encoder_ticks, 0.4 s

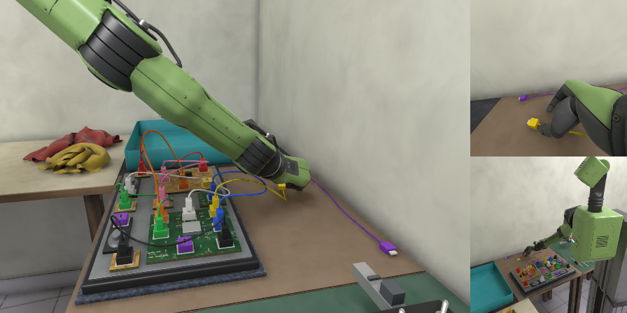R joints -15 50 41 14 127, 335 -677 48, 71 18 -68, 21 -98 -4, 16, tips 15 25 125, 15 68 125, 7 44 74, -10 40 66. Torso joints 813. Base. Camera -405 -667 359, 94 15 -32, 15 -99 -1
1882,2621,2514,2203,3496,16,15,25,125,15,68,125,7,44,74,-10,40,66,813,0,0,2048

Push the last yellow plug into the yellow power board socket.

2019,2556,2394,2201,3397,15,15,25,125,15,68,125,7,44,75,-10,41,65,813,0,0,2048
